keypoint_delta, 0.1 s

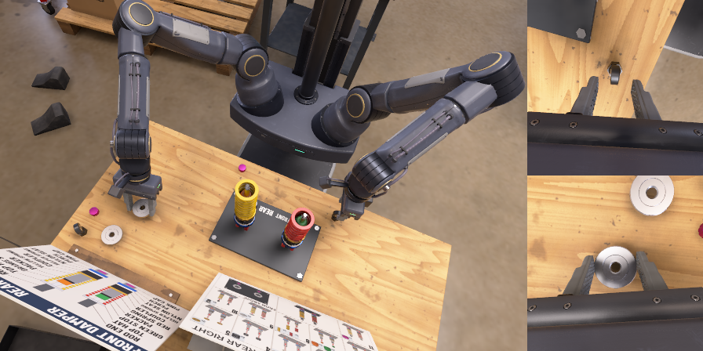R -268 883 331, -8 93 -36, -98 0 22, 54. L 293 842 332, 0 100 0, 21 0 98, 42. Base. Camera 916, 7 89 45, 100 -8 0

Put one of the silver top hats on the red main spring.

R515458496490500502509501498 L500500500 B500500500
